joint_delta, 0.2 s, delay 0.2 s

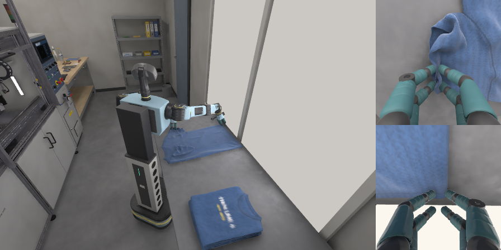R joints 76 32 -104 33 78 -57 -27, 644 -462 844, 23 -34 -91, 79 61 -3, 16, tips 18 -12 131, 19 20 131, -19 13 131, -19 -13 131. L joints 75 10 -103 91 -103 74 -74, 383 -35 837, -5 -2 -100, -92 -38 5, 0, tips 18 6 132, 19 -10 132, -19 -10 132, -19 6 132. Torso joints 730. Base. Camera -852 -682 1810, 77 31 -56, 38 -93 1

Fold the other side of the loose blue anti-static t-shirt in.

R499509497513496500505484t500510500i500491500m500492500r500508500 L499499500497500499499500t500469479i500542467m500543466r500459466 B500500500
